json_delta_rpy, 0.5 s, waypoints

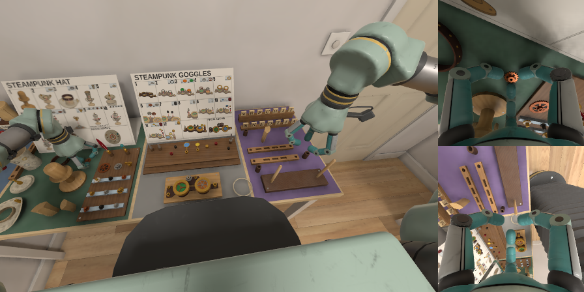R 343 -291 1035, 0 0 -100, -74 67 0, 25, tips 0 -21 132, 18 10 133, -18 10 133. L 552 507 800, 0 0 -100, 76 -65 0, 28, tips 0 22 132, 20 -11 132, -19 -11 133. Base. Head -8 52. Camera 100 -10 1390, 61 -9 -79, -14 -99 0

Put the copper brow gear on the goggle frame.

{"right": {"position": {"x": 0.2, "y": -0.1, "z": -0.1}, "thumb": {"thumb_x": 0.0, "thumb_y": 0.2, "thumb_z": 0.1}, "index": {"index_x": 0.2, "index_y": -0.7, "index_z": 0.0}, "middle": {"middle_x": -0.3, "middle_y": -0.8, "middle_z": 0.0}}, "left": {"position": {"x": 0.2, "y": 0.0, "z": -0.2}, "grip": 0.09, "thumb": {"thumb_x": 0.0, "thumb_y": -6.8, "thumb_z": 0.0}, "index": {"index_x": -7.1, "index_y": 3.7, "index_z": 0.0}, "middle": {"middle_x": 8.9, "middle_y": 5.2, "middle_z": -0.1}}, "base": {"forward": 0.0, "left": 0.1, "turn_left": 0.0}}
